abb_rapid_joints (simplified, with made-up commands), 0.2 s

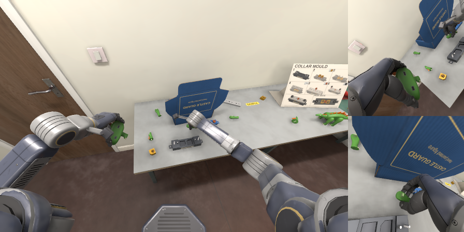R joints 23 46 -73 70 12 -67 62, 601 -109 873, 0 1 -100, 97 -23 0, 17, tips 14 28 125, 25 60 126, 6 59 125, -10 43 56, -22 42 51. L joints 84 65 -81 130 55 -76 29, 413 249 1082, 9 -2 -100, -98 18 -9, 95, tips 15 11 123, 21 -100 126, 4 -98 127, -13 -100 123, -28 -97 106. Torso joints 669. Base. Head 0 49. Camera 112 1 1528, 66 0 -75, 0 -100 0
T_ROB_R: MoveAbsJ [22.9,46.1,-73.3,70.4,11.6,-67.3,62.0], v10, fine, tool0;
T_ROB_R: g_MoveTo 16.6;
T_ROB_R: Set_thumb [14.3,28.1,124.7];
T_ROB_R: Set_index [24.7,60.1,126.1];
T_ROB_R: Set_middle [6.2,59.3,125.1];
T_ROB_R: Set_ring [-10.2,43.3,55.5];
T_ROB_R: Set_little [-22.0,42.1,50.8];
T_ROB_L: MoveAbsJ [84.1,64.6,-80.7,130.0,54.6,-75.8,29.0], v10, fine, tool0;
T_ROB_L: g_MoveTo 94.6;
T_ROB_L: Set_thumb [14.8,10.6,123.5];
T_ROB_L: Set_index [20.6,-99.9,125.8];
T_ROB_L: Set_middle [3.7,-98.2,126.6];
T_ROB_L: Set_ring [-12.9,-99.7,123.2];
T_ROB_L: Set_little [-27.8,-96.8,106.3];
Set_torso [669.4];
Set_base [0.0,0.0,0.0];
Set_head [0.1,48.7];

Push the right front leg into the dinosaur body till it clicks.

T_ROB_R: MoveAbsJ [34.7,44.5,-76.5,78.6,14.6,-67.2,53.5], v300, fine, tool0;
T_ROB_R: g_MoveTo 2.0;
T_ROB_R: Set_thumb [16.1,42.9,121.1];
T_ROB_R: Set_index [23.0,51.4,123.2];
T_ROB_R: Set_middle [5.5,53.5,122.4];
T_ROB_R: Set_ring [-10.3,43.6,55.4];
T_ROB_R: Set_little [-21.4,41.6,51.2];
T_ROB_L: MoveAbsJ [84.1,64.6,-80.8,130.0,54.4,-75.8,29.0], v10, fine, tool0;
T_ROB_L: g_MoveTo 80.1;
T_ROB_L: Set_thumb [13.0,-18.5,127.2];
T_ROB_L: Set_index [20.2,-88.6,127.9];
T_ROB_L: Set_middle [5.0,-85.7,126.9];
T_ROB_L: Set_ring [-12.8,-94.6,124.0];
T_ROB_L: Set_little [-27.3,-96.6,106.1];
Set_torso [670.2];
Set_base [-0.1,-0.1,0.0];
Set_head [0.2,48.7];
